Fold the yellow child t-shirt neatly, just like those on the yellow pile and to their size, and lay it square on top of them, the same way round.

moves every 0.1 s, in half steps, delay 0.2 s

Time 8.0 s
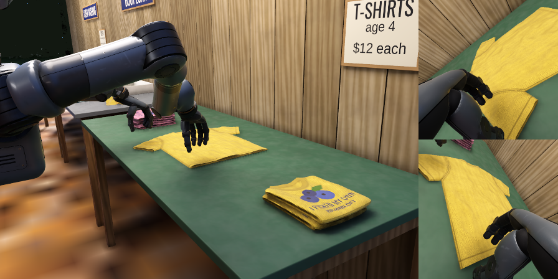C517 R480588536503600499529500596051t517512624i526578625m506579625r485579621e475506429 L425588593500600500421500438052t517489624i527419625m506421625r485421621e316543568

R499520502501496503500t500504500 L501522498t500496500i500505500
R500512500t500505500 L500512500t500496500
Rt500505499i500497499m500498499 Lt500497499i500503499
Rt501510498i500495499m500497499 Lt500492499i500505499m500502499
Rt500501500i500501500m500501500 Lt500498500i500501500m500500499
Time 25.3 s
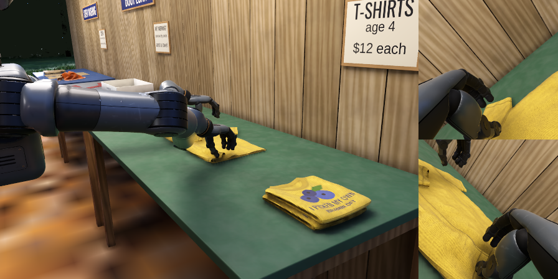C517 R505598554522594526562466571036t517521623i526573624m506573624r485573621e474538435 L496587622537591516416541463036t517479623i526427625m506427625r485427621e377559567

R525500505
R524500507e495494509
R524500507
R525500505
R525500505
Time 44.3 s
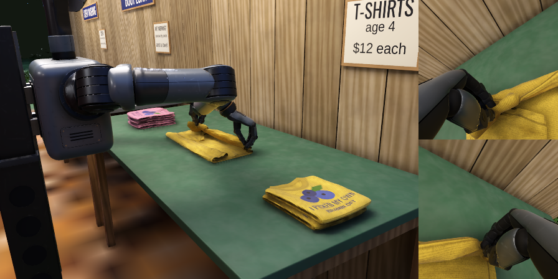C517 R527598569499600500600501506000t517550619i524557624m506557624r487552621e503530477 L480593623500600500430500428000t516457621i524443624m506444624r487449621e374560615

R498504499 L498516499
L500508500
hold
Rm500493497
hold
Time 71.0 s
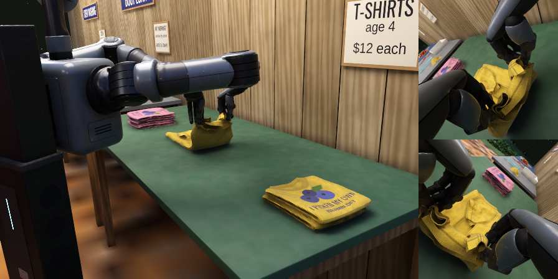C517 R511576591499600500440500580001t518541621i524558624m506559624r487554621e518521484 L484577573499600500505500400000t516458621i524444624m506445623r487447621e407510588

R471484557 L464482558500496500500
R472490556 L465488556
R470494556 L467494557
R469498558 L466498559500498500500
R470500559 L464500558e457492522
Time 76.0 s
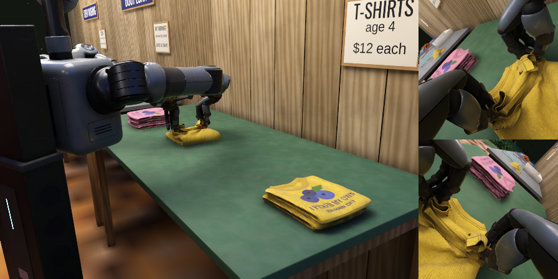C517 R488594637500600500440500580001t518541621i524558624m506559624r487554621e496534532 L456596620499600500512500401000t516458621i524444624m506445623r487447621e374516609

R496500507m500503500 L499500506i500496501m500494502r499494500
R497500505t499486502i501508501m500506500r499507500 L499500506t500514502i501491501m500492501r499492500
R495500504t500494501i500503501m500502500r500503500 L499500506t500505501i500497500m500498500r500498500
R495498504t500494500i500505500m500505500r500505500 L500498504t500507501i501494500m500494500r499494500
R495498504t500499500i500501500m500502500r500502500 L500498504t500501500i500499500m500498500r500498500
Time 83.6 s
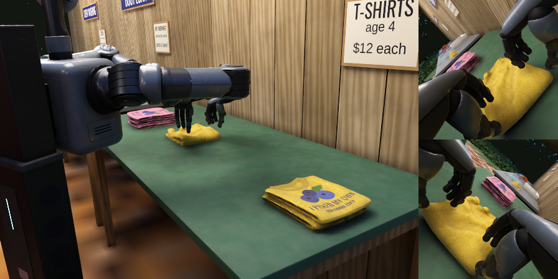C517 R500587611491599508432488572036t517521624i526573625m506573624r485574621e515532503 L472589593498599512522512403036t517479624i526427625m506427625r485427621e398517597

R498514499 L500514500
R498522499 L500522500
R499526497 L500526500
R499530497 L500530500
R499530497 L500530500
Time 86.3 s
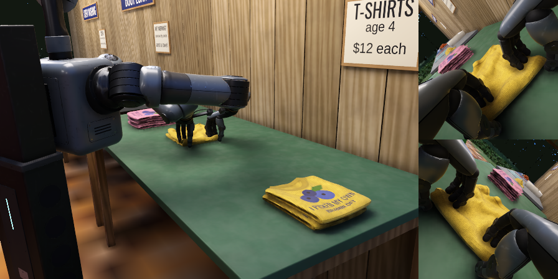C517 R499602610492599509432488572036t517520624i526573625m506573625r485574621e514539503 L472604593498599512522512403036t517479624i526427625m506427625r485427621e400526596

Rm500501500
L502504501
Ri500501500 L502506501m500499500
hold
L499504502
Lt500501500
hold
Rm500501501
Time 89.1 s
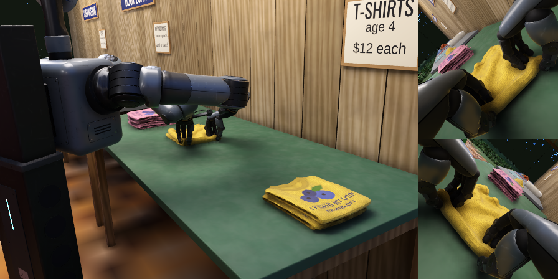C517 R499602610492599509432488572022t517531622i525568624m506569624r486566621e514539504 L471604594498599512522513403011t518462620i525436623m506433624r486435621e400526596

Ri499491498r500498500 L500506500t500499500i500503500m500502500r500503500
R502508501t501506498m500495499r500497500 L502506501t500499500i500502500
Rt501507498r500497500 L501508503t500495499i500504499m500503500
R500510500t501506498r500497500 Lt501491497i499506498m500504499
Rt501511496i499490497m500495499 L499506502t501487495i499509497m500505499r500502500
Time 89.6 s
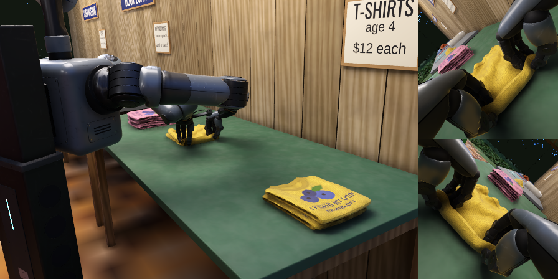C517 R498602611492599509432487572006t518541620i525563623m506565623r486563621e513540504 L471604594498599512522513403011t518464621i525438624m506435623r486439621e400526596

R502510501 Lt501486495i499510497m500506499
R502508501t502514494i499488496m500494499 L502508501t502485494i499511497m500506499
R500508500t502515494i499487496m500493499r500499500 L502508501t502484493i499512496m500507498r500502500
R499510502t502516493m500493498 L499506502t502483493i499513496m500507498
Ri499486496r500498500 Lm500507498r500502500
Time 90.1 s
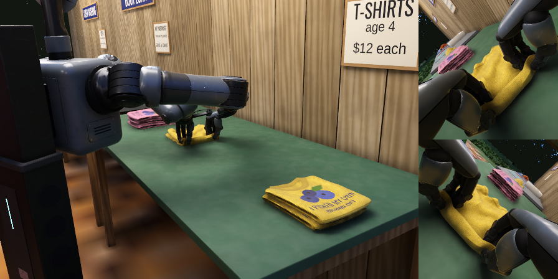C517 R498602611492599509432488572005t518542620i525562623m506564623r486561621e513540505 L471604595498599512522513403004t518459620i525439623m506438624r486440621e400526597

R499510502t502517493m500493498 L499508502t502482493i499514496m500507498r500502500
R499508502i499486495 L501508503t502482492i499514495m500508497r500502500
R498510503i499486495m500493498r500499500 L500508504t502481492i499515495r500503500
Rt502518492i499485495m500492498r500498500
R498508503 L498506503
Rt502519492 Lt502480491i499515494m500508497
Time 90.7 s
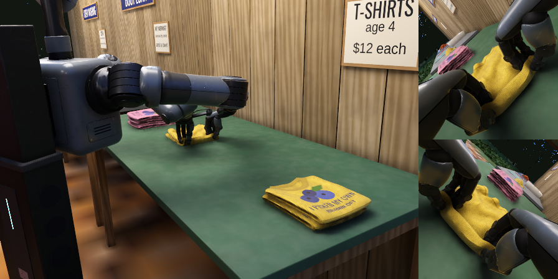C517 R498602611492599509432488572004t518541621i525562624m506562624r486559621e513540505 L471604595498599512522513403003t518460621i525440624m506439624r487443621e399526597

R498510503500498500500i499485494r500499500 L500508504
hold
Rt502520491i499484494m500492497r500499500
hold
hold
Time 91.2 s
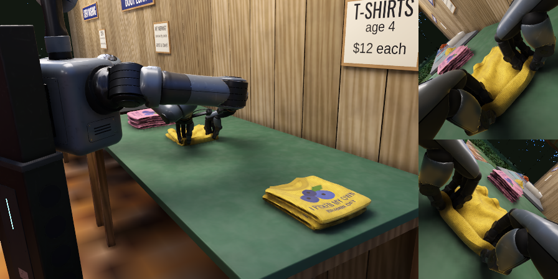C517 R497602612492599510431487571004t518541621i525561624m506561624r487557621e513540505 L471604596498599512522512403003t518460621i525440624m506440624r487444621e399526597

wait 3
R501502503 L498500503r500502499
R501496503497500501500 L498492503
R500486504 L498484503
R500474504498500499500r500499500 L499474502t502479491m500508497
R501462503498500496500 L497462501497500501500
R498456503 L497456501
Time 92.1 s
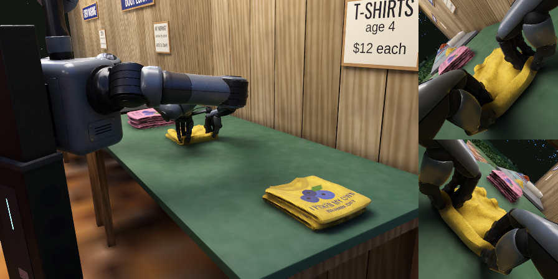C517 R497600612491599509431488571004t518542621i525561624m506562624r487557621e513539506 L471602596498599512522512403003t518460621i525440624m506440624r487445621e398525598

R498452503498502499500 L495452504497500501500i499516494r500501500
R499450506498502499500 L495450504m500508497e487470506
R499448506497500498500 L495448504497500501500e488468505
R499450506 L496448502e487458502
R499448506498500499500 L495448504497500501500m500508497e490448497
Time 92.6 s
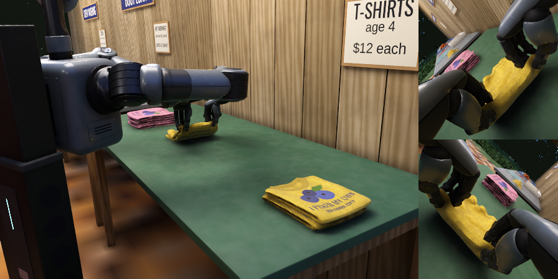C517 R497587613494600507432491572004t518542621i525561624m506562624r487556621e514534506 L470589597497600510522510403003t518460622i525440624m506440624r487445621e395519599

R499452506498500499500 L498452503e490456497
R498470503 L499470502498500499500e490478501
R499490502498500499500
Lt502478490m500508496r500501500
hold
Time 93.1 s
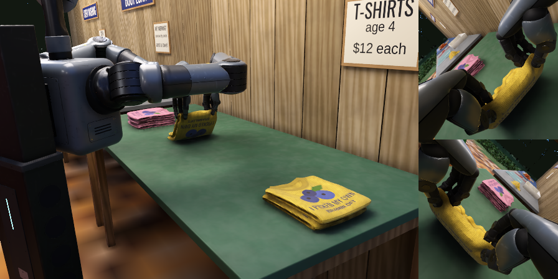C517 R497576615495600505431493572004t518542621i525561624m506562624r487556621e513528508 L469578598498600508521508403003t518460622i525440624m506440624r487445621e393509599

hold
hold
hold
R498478503 L496478502498500499500
R496458507498498499500 L495456504e488466497
R496446507e495470513 L494446506496498500500e487446490
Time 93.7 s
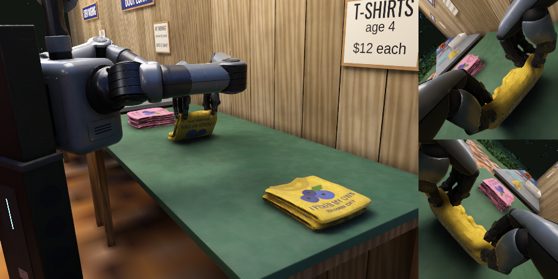C517 R497576614495600504431493572004t518542621i525561624m506562624r487556621e513528508 L469578598498600507521508403003t518460622i525440624m506441624r487445621e393509599

R494448506498500496500 L495448504
R499448506498500496500 L497448505497500501500
R499448506 L497448505497502501500e486464492
R498448508498500499500 L496448507497500498500e485452487
R497448505497500498500 L495448504497500498500e485460489
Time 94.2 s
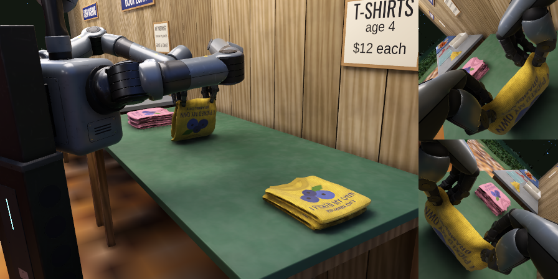C517 R496563616497600503431496572004t518542621i525561624m506562624r487556621e512522511 L468564600498600504522505403003t518460622i525440624m506441624r487445621e389500598

R497448505498498496500 L495448504
R498450508 L496448507497500501500
R497454510498500499500 L496452507496500500500i499517494
R498456508497500498500 L497456505e488472489
R497462505 L497462505m500508497e490462481
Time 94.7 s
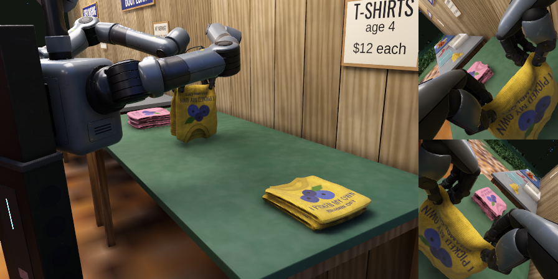C517 R495549618498600501430498572004t518542621i525561624m506561624r487556621e509516515 L468550601499600502522502402003t518460622i525440624m506441624r487445621e385491596

R496468502 L496466502498500499500r500501500e492472486
R499476502 L497476501m500509497r500502500
R501484503498500499500 L499484502
R501492503 L499492502499500502500t503477490
Li499517493
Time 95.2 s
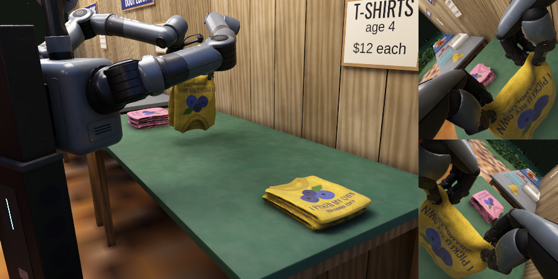C517 R495540619499600499430500572004t518542621i525561624m506561624r487556621e506512518 L467542602500600500522500402003t518460622i525441625m506441625r487446622e383485593

hold
Lt502476489m500509496
hold
hold
hold
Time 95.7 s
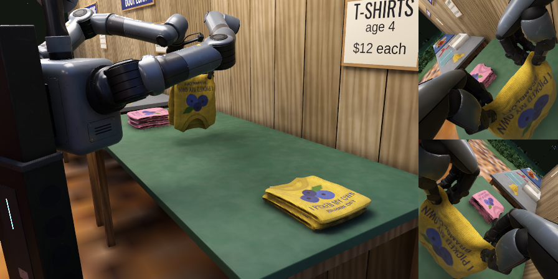C517 R495540619500600499430501572004t518542621i525561624m506561624r487556621e506511519 L467541603499600500522500402003t518460622i525441625m506441625r487446622e383485593

hold
hold
hold
hold
hold
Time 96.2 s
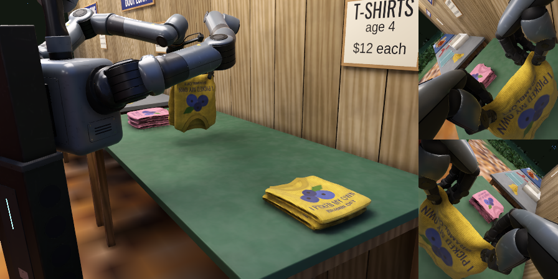C517 R495540619500600499430501572004t518542621i525561624m506561624r487556621e506511519 L467541603499600500522500402003t518460622i525441625m506441625r487446622e383485593

hold
hold
hold
hold
hold
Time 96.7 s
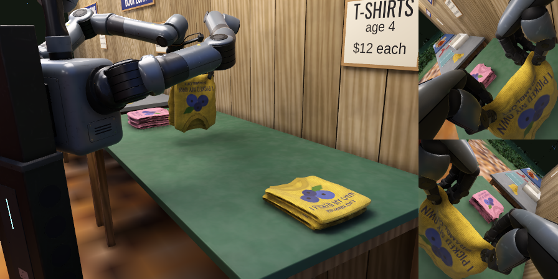C517 R495540619500600499430501572004t518542621i525561624m506561624r487556621e506511519 L467541603499600500522500402003t518460622i525441625m506441625r487446622e383485593

hold
hold
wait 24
R501500498501502498500 L499500502500502500500
R502500497501504498500 L498498503500506500500
R502498497500508500500 L497498505500508500500
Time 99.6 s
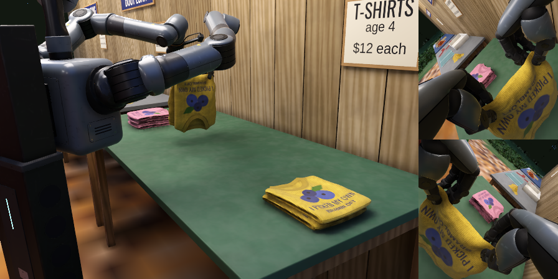C517 R495540619500600499430501572004t518542621i525561624m506561624r487556621e506511519 L467541603499600500522500402003t518460622i525441625m506441625r487446622e383485593

R503498495500510500500 L497498505500510500500
R504498493500512500500 L497500505500512500500
R504500493500514500500 L496498507500514500500
R505498491500516500500 L498498508500516500500
R505498491500518500500e510488475 L498498511500518500500
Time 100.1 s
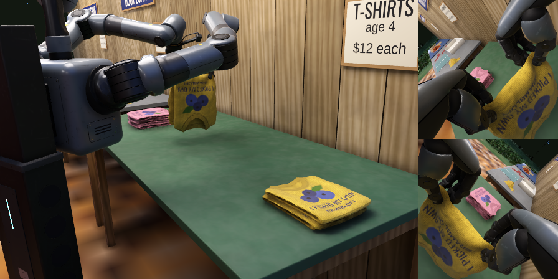C517 R496539618500600499436501577004t517542621i525561624m506561624r487556621e508511516 L467541604499600500514500401003t518460622i525441625m506441625r487446622e380485595

R506498490500520500500 L497498512500522500500
R505498487500522500500 L497496512500522500500
R504498486500524500500 L497498512500524500500
R505498487500526500500 L500498516501526498500
R505496487500526500500 L500498516500528500500e472502509
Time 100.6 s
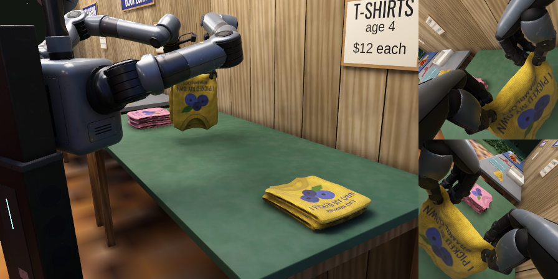C517 R497539616500600499450501587004t517542621i525561624m506562625r487556621e511509509 L466540607499600500496500400003t518460622i525441625m506441625r487447622e375486597

R504496486500528500500 L500496516500528500500
R502498485501528498500 L502496517500526500500
R502498485501528498500t504520491 L502498517500526500500
R502498485500526500500 L503498515500528500500
R502498485500526500500 L504498516501528498500
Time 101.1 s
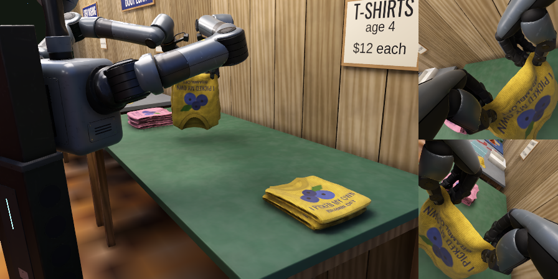C517 R498539612500600500474500596004t516542621i525561624m506562625r487556621e513507501 L467540611499600500472500404003t518460622i525441625m506441625r487447622e368487600

R501498487500528500500m500491496 L504498516501528498500
R501496487500528500500 L504498516500528500500i499518493
R499496486500526500500i499484494 L504496516500526500500
R499498486498526499500e499486486 L504498516500526500500e486504504
R496498486498528499500 L507498516500528500500r500501499
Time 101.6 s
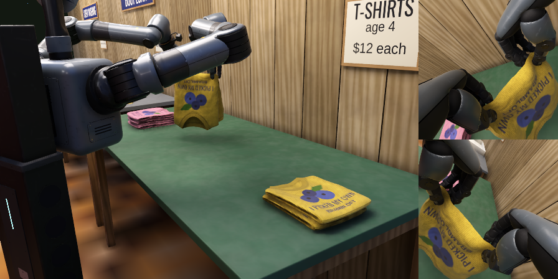C517 R498538608499600500499500600004t515542621i525561624m506562625r487556621e514505495 L468540616500600500447500415002t518460622i525441625m506441625r487447622e363490603

R496496486500528500500 L507496516500528500500
R496498486500528500500 L507498516500526500500
R495498488501528498500 L510498515500526500500
R495498488499526497500 L510498515500526500500
R495498488498526499500 L510498515500528500500
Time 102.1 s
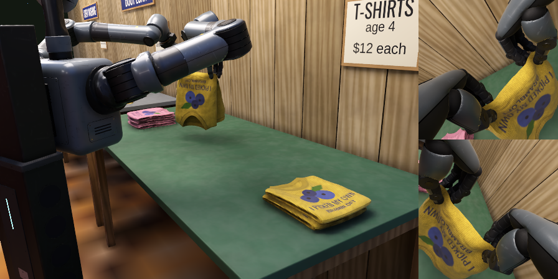C517 R497537605499600501525500597003t515541621i525560624m506562625r487556621e514502492 L470539620500600500428500431002t519460622i525441625m506442625r487447621e360492604

R493498489500528500500 L510498515500528500500
R493498489500528500500 L511498513500526500500
R492498491498526499500 L514498512500526500500
R492496491498526499500 L514498512500528500500
R492498491500528500500e492486509 L514498512499528502500
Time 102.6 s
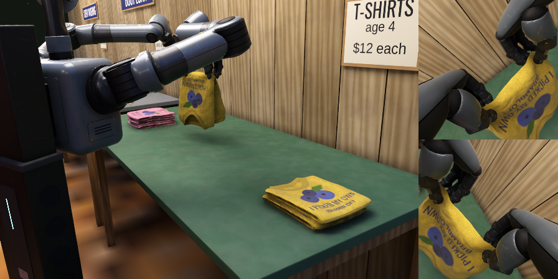C517 R496537602500600501549499587003t514542621i525560624m506562625r487556621e513501492 L473538623500600500413501451002t519460622i525441625m506442625r487447621e361496605

R492498491500526500500 L512498511499526502500e516506500
R491496492500524500500 L511498509500524500500
R491498492498524499500 L512496507500524500500
R491498495498522499500 L512498507500522500500
R493498496500518500500 L511500509500518500500
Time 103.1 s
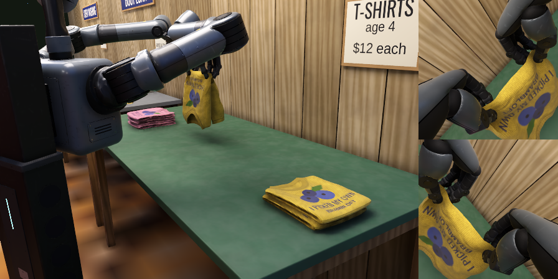C517 R493536600500600501568500573003t514542621i525560624m506562625r487556621e511498495 L477538626500600500403500474002t519460622i525441625m506442625r487447621e364499606

R493498496500516500500 L510500506499516502500
R493498496498514499500 L507498504499514502500
R493498496498512499500 L505498503500512500500
R495498497500510500500 L504500505500512500500
R497498498500510500500 L505500503500510500500
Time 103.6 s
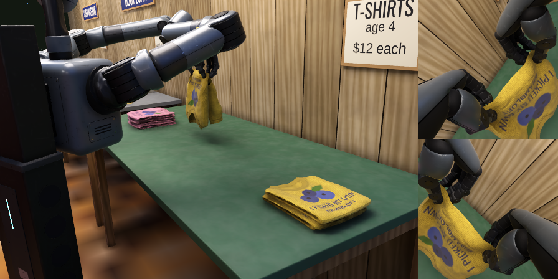C517 R491536599500600500580500560003t514542621i525560624m506562625r487556621e510497499 L480538628500600500400500492002t519460622i525441625m506442625r487447621e369501606

R497500498500508500500 L503500502499506502500
L502500501
L500498500500500500500
hold
hold
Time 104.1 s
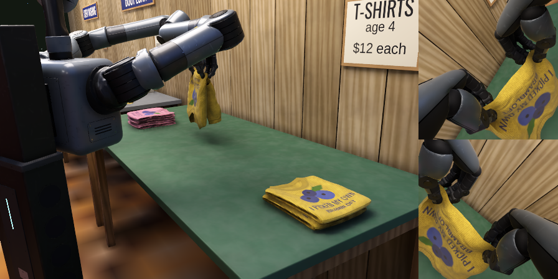C517 R490536598500600500584500554003t514542621i525560624m506562625r487556621e509496501 L481538628500600500400500499002t519460622i525441625m506442625r487447621e372503606

hold
hold
hold
hold
hold
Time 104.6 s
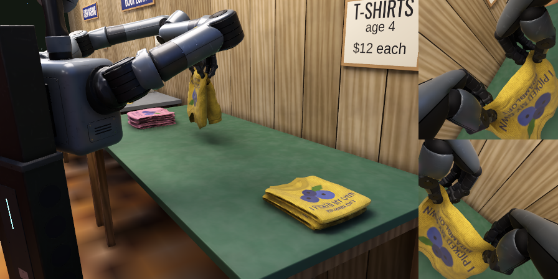C517 R490536598500600500584500554003t514542621i525560624m506562625r487556621e509496501 L481537628501600500400501499002t519460622i525441625m506442625r487447621e372503606

B500500494
B500500483
L500500500 B500500470
R505500496 L504500498 B500500459
B500500449
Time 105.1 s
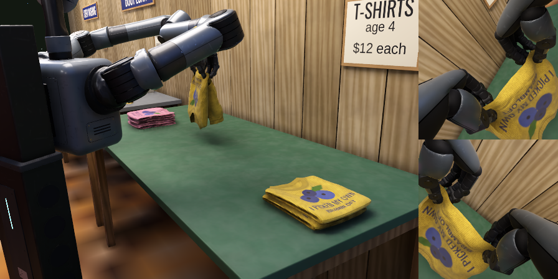C517 R493536596500600500586499552003t514542621i525560624m506562625r487556621e509496499 L485537626501600500400501502002t519460622i525441625m506442625r487447621e374503607

R503500495 L504498498 B500500441
L501498498 B500500434
B500500428
L499500497 B500500423
B500500421
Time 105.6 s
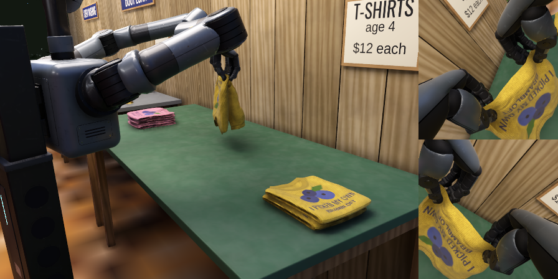C517 R513536571500600500595500532003t514542621i525560624m506562625r487556621e509496475 L512537602500600500403501522002t519460622i525441625m506442625r487447621e397503607

B500500420
B500500420
Rr500499500 B500500422
B500500427
B500500433
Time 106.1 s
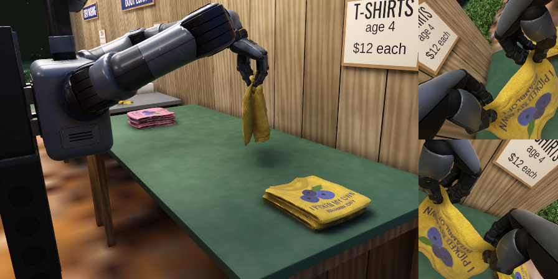C517 R531536531500600500600500504003t513542621i525560624m506562625r487556621e499496441 L539538561500600500413500550002t519460622i525441625m506442625r487447621e430503600

L499498502 B500500441
B500500449
B500500459
L500500504 B500500470
R499500502 L500500504 B500500481
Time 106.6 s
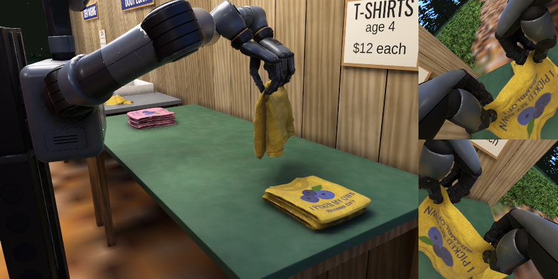C517 R536536497500600500598500481003t513542621i525560624m506562625r487555621e484496416 L551537525500600500427500568002t519460622i525441625m506442625r487447621e455503586

L499500506 B500500492
R500498504
R498498503
hold
hold
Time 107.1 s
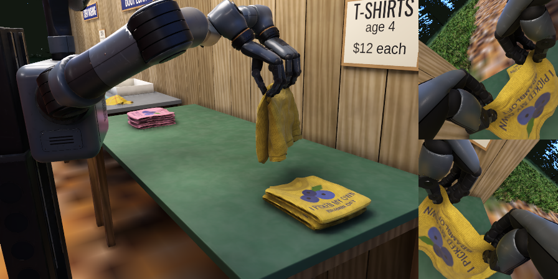C517 R537536490500600500597500476003t513542621i525559624m506562625r487555621e479496410 L552538517500600500430500572002t519459622i525441625m506442625r487447621e461503582

hold
hold
hold
hold
hold
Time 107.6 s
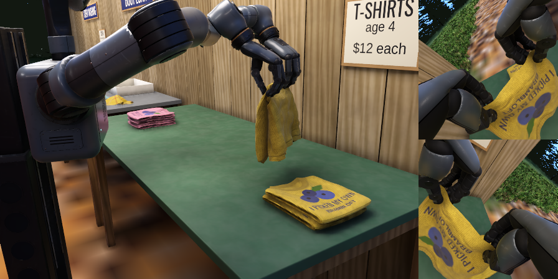C517 R536536491500600500597500476003t513542621i525559624m506562625r487555621e479496410 L552538518500600500430500572002t519459622i525441625m506442625r487447621e461503582

hold
hold
hold
hold
hold
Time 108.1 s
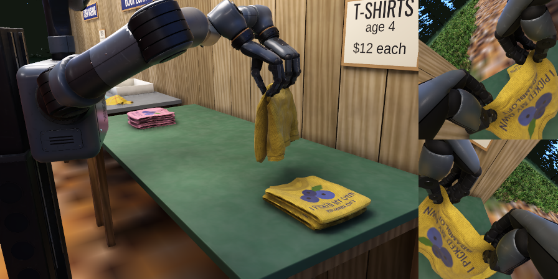C517 R536536491500600500597500476003t513542621i525559624m506562625r487555621e479496410 L552538518500600500430500572002t519459622i525441625m506442625r487447621e461503582

hold
hold
hold
hold
hold
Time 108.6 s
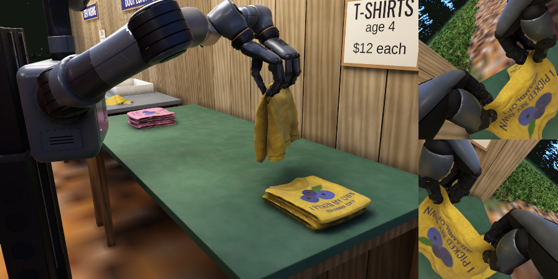C517 R536536491500600500597500476003t513542621i525559624m506562625r487555621e479496410 L552538518500600500430500572002t519459622i525441625m506442625r487447621e461503582

hold
hold
hold
hold
hold
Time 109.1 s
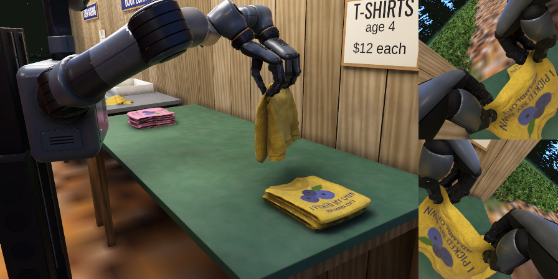C517 R536536490500600500597500476003t513542621i525559624m506562625r487555621e479496410 L552538518500600500430500572002t519459622i525441625m506442625r487447621e461503582

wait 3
R497500501500502500500 L499500495500502500500
R496500502500506500500 L498500492500506500500
R495500501500508500500 L498500487500510500500
R493498500500510500500 L496498486500512500500
R490498497500512500500 L496500486502512501500
R489500496500512500500 L498500487502510501500
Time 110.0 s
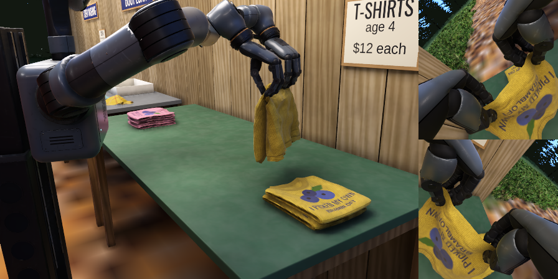C517 R536536491500600500596500472003t513542621i525559624m506562625r487555621e479496411 L552538516500600499434501575002t519460622i525441625m506442625r487447621e461503581

R490500497499510502500 L500500488500510500500
R495498497499508502500 L500498493500508500500
R498498499t507521491
hold
hold
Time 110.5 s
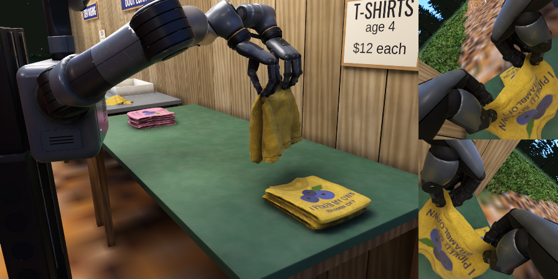C517 R534536490500600500593500463003t513542621i525559624m506562625r487555621e480495412 L552537513500600500441500580002t519460622i525441625m506442625r487447621e463504578

Rm500490496
hold
hold
R499500502i499485495 L499500502
B500500498
